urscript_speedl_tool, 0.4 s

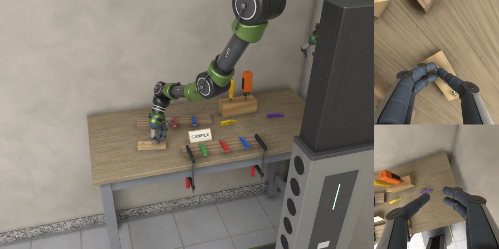R 571 676 1676, -8 87 49, 100 6 6, 25, tips 0 -22 145, 12 20 146, -12 21 146. L -141 1002 1456, 2 100 3, -53 4 -85, 0, tips 0 9 145, 12 -9 148, -12 -5 145. Base. Camera 1038, 0 53 85, 100 1 0

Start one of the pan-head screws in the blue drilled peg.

speedl(in_tool([0.000, -0.001, 0.000, 0.00, 0.00, 0.00]), a=5) # right
rq_move(205) # right
set_thumb([0.000, 0.000, 0.000]) # right
set_index([0.000, 0.000, 0.000]) # right
set_middle([0.000, 0.000, 0.000]) # right
speedl(in_tool([0.092, -0.072, -0.092, 0.00, 0.00, 0.11]), a=5) # left
rq_move(255) # left
set_thumb([0.000, 0.000, 0.000]) # left
set_index([0.000, 0.000, 0.000]) # left
set_middle([0.000, 0.000, 0.000]) # left
set_base([0.000, 0.000, 0.000])
